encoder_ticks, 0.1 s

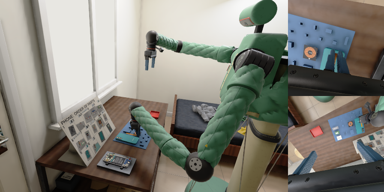R joints 93 22 -82 106 -86 98 -95, 681 81 504, 0 0 -100, 0 100 0, 110. L joints 17 40 -28 108 52 -102 41, 638 314 73, -11 -10 -99, -12 99 -8, 8. Torso joints 827. Camera 262 1160 720, 36 -86 -36, -91 -41 6
3101,2297,1117,3253,1075,3164,961,110,2237,2509,1729,3271,2639,883,2519,8,827

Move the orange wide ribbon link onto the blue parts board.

3101,2297,1117,3253,1074,3164,962,110,2259,2464,1697,3265,2613,871,2549,0,827
